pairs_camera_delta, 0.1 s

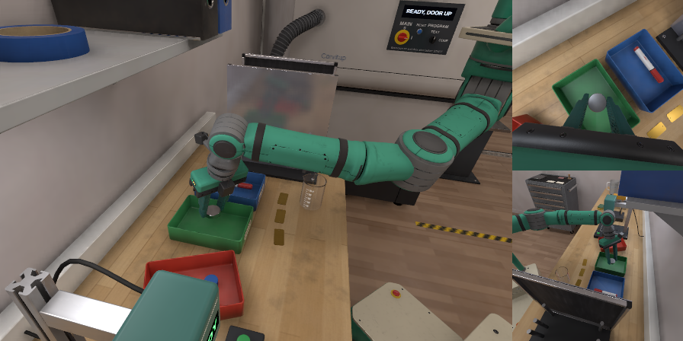R -120 103 777, -24 62 74, 82 -28 50, 43. Camera 588, 4 -83 -55

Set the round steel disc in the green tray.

position x=-1 y=+26 z=+12 rotation rx=+0.0 ry=-0.8 rz=-0.8 grip=-10
